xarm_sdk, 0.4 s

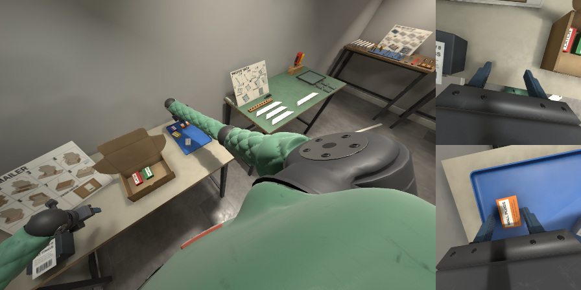R 963 -344 37, 1 -26 -97, -100 -6 0, 59. L 581 318 146, 37 0 -93, -1 -100 0, 70. Base. Camera 124 -43 844, 49 -38 -79, -60 -80 1
right.set_servo_cartesian([963.4, -344.0, 37.0, 179.7, -15.1, -86.5])
right.set_gripper_position(458)
left.set_servo_cartesian([581.0, 318.4, 146.2, -180.0, -21.8, -0.4])
left.set_gripper_position(538)
base.move(0.0, 0.0, 0.0)

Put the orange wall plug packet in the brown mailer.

right.set_servo_cartesian([963.4, -343.5, 22.4, 179.9, -15.1, -86.5])
left.set_servo_cartesian([581.5, 318.1, 146.0, -180.0, -21.8, -0.4])
base.move(0.2, 0.0, 0.0)
